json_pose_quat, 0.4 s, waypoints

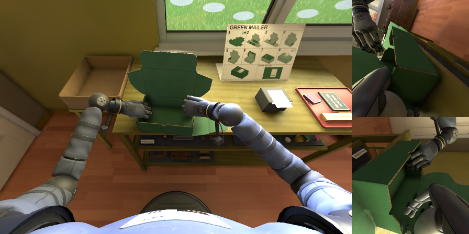R 525 -72 97, 76 -4 -65, 7 100 2, 14, tips 14 29 124, 22 57 125, 9 58 125, -13 58 122, -28 59 109. L 535 156 18, 45 -18 -87, 16 98 -12, 20, tips 14 -26 124, 21 -58 124, 4 -63 125, -12 -65 122, -27 -66 109. Base. Head 0 54. Camera 122 -1 584, 58 0 -81, 0 -100 0
{"right": {"position": [0.525, -0.072, 0.097], "rotation": [0.416, 0.035, 0.909, -0.005], "gripper": 0.014, "thumb": [0.014, 0.029, 0.124], "index": [0.022, 0.057, 0.125], "middle": [0.009, 0.058, 0.125], "ring": [-0.013, 0.058, 0.122], "little": [-0.028, 0.059, 0.109]}, "left": {"position": [0.535, 0.156, 0.018], "rotation": [0.238, 0.063, 0.966, -0.079], "gripper": 0.020, "thumb": [0.014, -0.026, 0.124], "index": [0.021, -0.058, 0.124], "middle": [0.004, -0.063, 0.125], "ring": [-0.012, -0.065, 0.122], "little": [-0.027, -0.066, 0.109]}, "base": [0.000, 0.000, 0.000], "head": [0.001, 0.950]}

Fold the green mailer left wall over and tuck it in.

{"right": {"position": [0.502, -0.109, 0.112], "rotation": [0.322, 0.128, 0.938, 0.024], "gripper": 0.087, "thumb": [0.015, -0.006, 0.124], "index": [0.021, 0.098, 0.125], "middle": [0.006, 0.097, 0.125], "ring": [-0.013, 0.098, 0.121], "little": [-0.028, 0.096, 0.107]}, "left": {"position": [0.532, 0.152, 0.022], "rotation": [0.152, 0.055, 0.986, -0.038], "gripper": 0.055, "thumb": [0.015, -0.013, 0.124], "index": [0.021, -0.085, 0.124], "middle": [0.004, -0.080, 0.125], "ring": [-0.012, -0.080, 0.121], "little": [-0.027, -0.082, 0.110]}}
